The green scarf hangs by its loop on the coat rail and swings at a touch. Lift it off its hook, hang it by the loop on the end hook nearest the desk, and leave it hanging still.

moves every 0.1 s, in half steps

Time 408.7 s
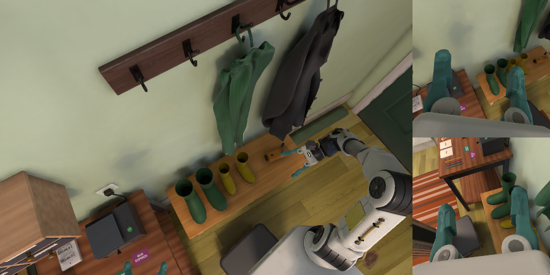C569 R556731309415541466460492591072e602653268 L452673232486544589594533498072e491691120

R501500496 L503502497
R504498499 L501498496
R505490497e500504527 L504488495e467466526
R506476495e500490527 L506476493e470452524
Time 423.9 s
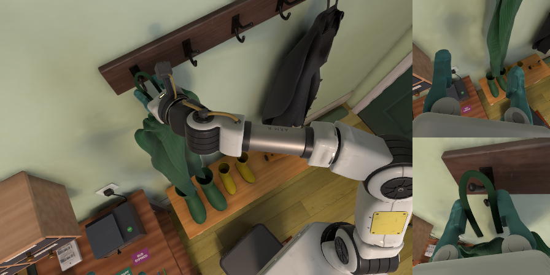C569 R457621326433533567570497571034e575609271 L451628232487544589594533498072e492646119

R502526515494500498500
R499526518498500501500
R499526518504500507500
R499522516511500514500
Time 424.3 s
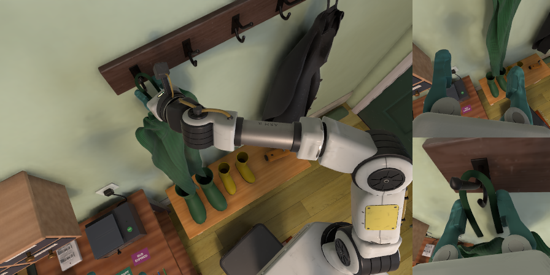C569 R454628331434534567571497571034e572611274 L451628232487544589594533498072e492646119

R502514513514500517500
R503506509517500520500
R504502507517500520500
R505500506516498517500
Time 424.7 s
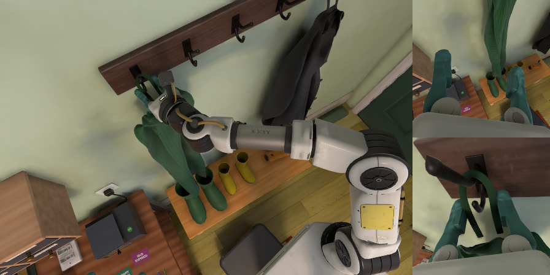C569 R452631333431519570571497570034e570612274 L451628232487544589594533498072e493646119

R507498504511498514500
R510498501506500508500
hold
hold
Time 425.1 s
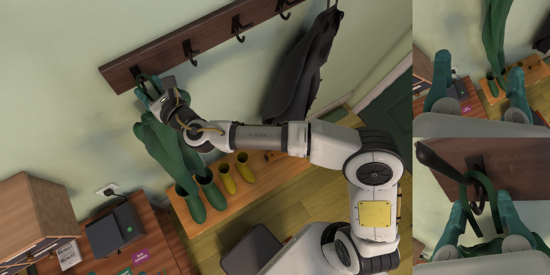C569 R452632334430511571571497570034e570613276 L451628232487544589594533498072e493646119

hold
hold
R511494497499500502537
hold
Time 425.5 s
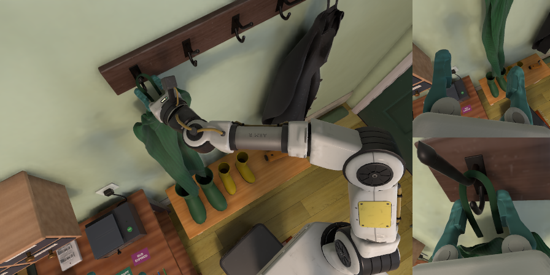C569 R452632334430511571571496570034e570613276 L451628232487544589594533498072e492646119

hold
hold
hold
hold
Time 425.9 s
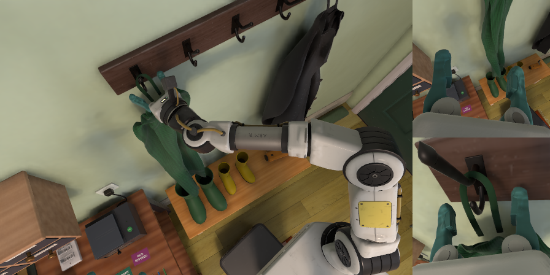C569 R452632334431511571571496570072e570613276 L451628232487544589594533498072e492646119

hold
hold
R514492494498498501500
R521484485494498498500
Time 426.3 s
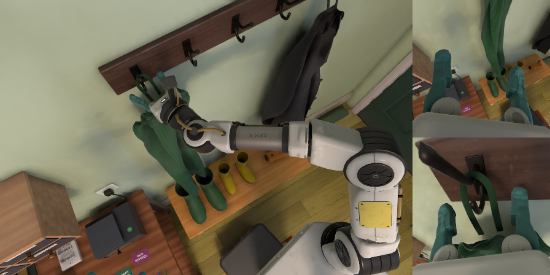C569 R452631334430512570571497571072e570613276 L451628232487544589594533498072e492646119

R538476472491500495500e488512511
R556468452491500495500e506496495
R576466435493500496500e522480475
R590462423496500501500
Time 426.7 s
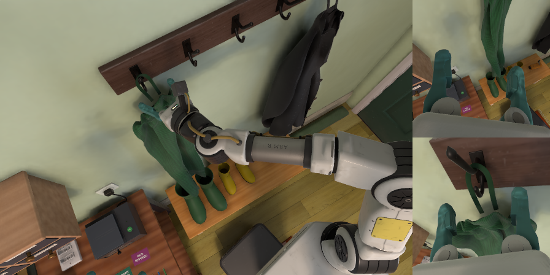C569 R461628325431519570571496571072e577606266 L451628232487544589594533498072e492646119

R563464373499490504500e510462397
R549450352516488501500
R580464430518504495500
R605468498516518496500e482508421
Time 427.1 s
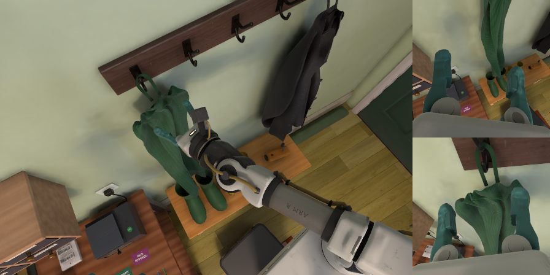C569 R473627312432521570571495570072e577600229 L451628231487544589594533498072e492646120

R566488476508506500500e503500503
R526504462e507490554
hold
R521502494
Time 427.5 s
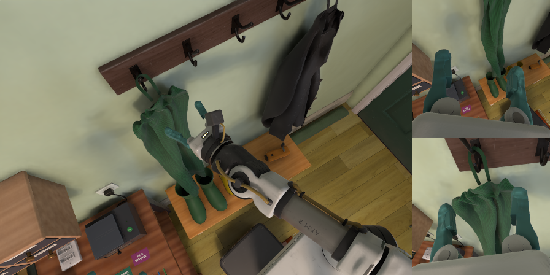C569 R477626310432520571572496570072e579602220 L451628233487544589594533498072e492646120

R513502483507498496500
hold
hold
hold
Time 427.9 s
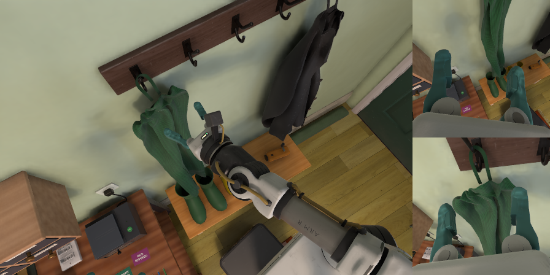C569 R476626309432520571572496570072e579602219 L451628232487544589594533498072e492646120

hold
hold
R517502491
R516504490506498495500
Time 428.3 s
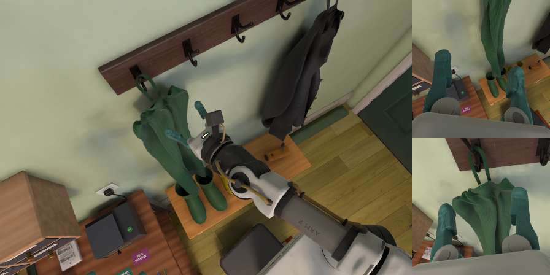C569 R477626309432520571572496570072e579602219 L451628232487544589594533498072e492646120

R516504488
hold
hold
hold
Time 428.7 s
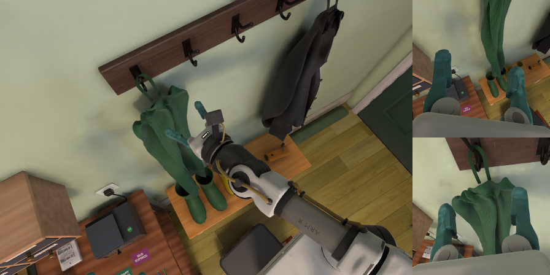C569 R476626309432520570571496570072e579602220 L451628232487544589594533498072e492646120

hold
hold
hold
hold
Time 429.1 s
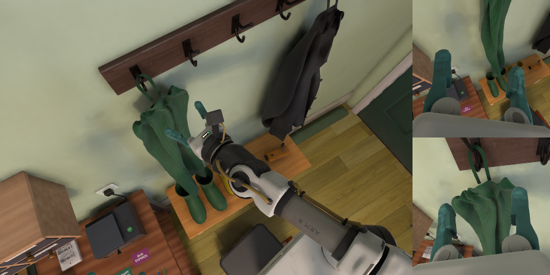C569 R477626309432520570571496570072e579602220 L451628232487544589594533498072e492646120

hold
hold
hold
hold
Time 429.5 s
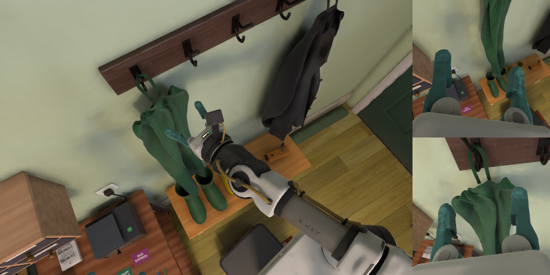C569 R476626309432520570571496570072e579602220 L451628232487544589594533498072e492646120

done
